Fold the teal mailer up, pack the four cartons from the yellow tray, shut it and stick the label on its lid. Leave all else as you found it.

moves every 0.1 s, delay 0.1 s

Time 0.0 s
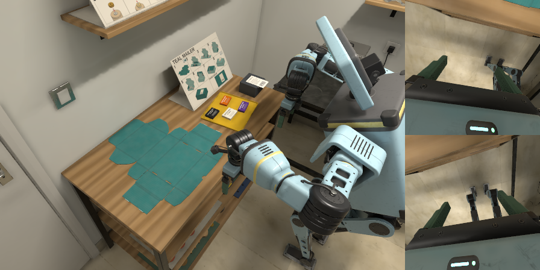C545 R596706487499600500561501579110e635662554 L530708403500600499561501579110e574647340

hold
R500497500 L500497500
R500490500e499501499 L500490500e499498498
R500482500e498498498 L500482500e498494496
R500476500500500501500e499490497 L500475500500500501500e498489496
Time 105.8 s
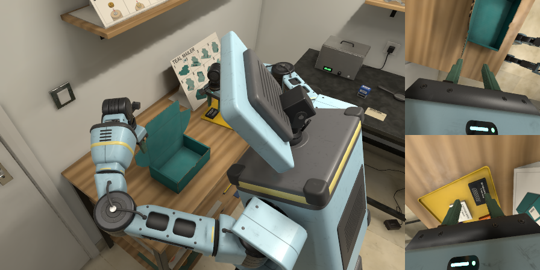C545 R516729537500600500418500558055e586662507 L439682422512598516585498447044e448649341

R500500504501497500500
hold
hold
hold
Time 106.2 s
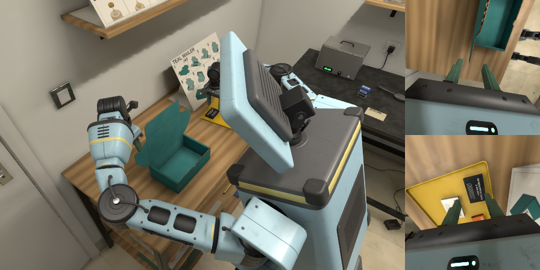C545 R516729539500600500415500553055e586662507 L437683423512598517582500442044e449649342

hold
hold
hold
R495517501500500500503
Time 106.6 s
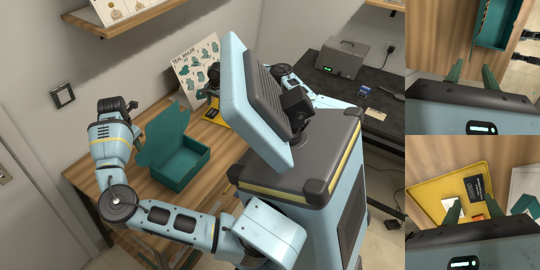C545 R516729539500600500415500553055e586662507 L437683424512598517582500442044e449649342

R490533502
R492535502
R497525501
R500513500
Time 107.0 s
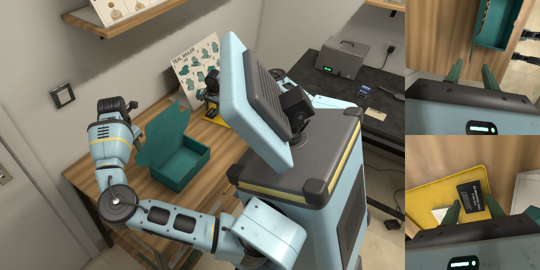C545 R513741540500600500415500553057e580669505 L437683424512598517582500442044e449649342

R502508500500499500497
hold
R502507499499500498497
hold
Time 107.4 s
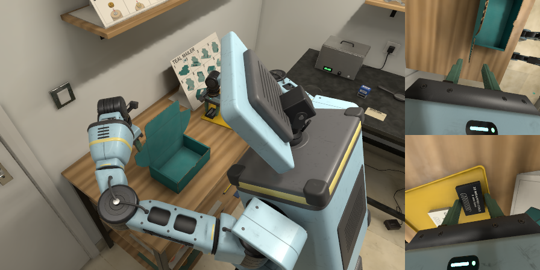C545 R513742540498600501415498553051e581669505 L437683423512598517582500442044e449649342

R503507499499500498497
hold
R503507499499500498497
hold
R503507499499500497497
Re496499498
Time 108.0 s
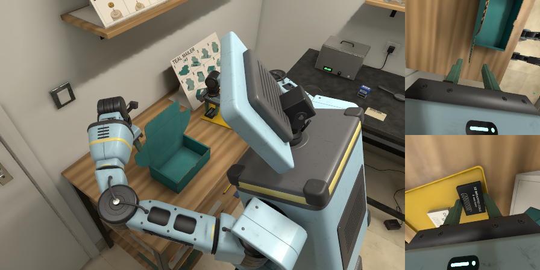C545 R513741540498600501415498553049e580669505 L437683423512598517582500442044e449649342

R504507499499500498497
hold
hold
R502485497499505497500
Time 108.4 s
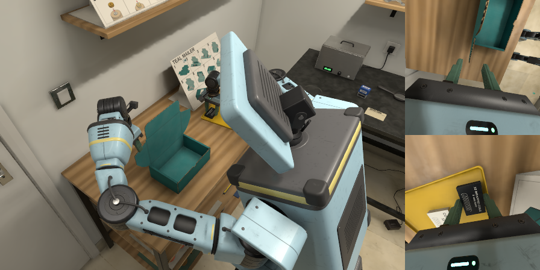C545 R513741540498600501415497553049e580668505 L437683423512598517582500442044e449649342

R501465494499511498500
R499461486500515499500
R500474476500517499500
R500484471500519500500e510488504
